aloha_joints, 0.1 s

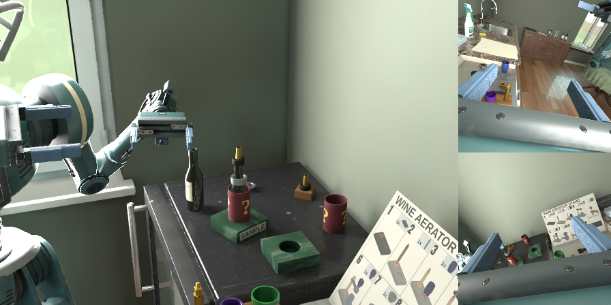R joints 64 24 -28 136 -123 70 41, 380 11 497, 51 86 -7, 84 -51 -18, 110. L joints -26 22 71 138 -55 81 -36, 263 326 327, 71 -70 -7, -70 -71 8, 110. Torso joints 489. Base. Camera 1165 -520 877, -58 69 -42, 77 64 -2
[-0.458, 0.383, 1.239, 2.413, -0.968, 1.406, -0.633, 1.00, 1.115, 0.414, -0.495, 2.378, -2.146, 1.217, 0.720, 1.00, 0.489, 0.000, 0.000, 0.000]

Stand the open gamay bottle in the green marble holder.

[-0.458, 0.383, 1.239, 2.415, -0.969, 1.404, -0.631, 1.00, 1.113, 0.415, -0.493, 2.375, -2.143, 1.214, 0.716, 1.00, 0.489, -0.001, 0.009, -0.063]
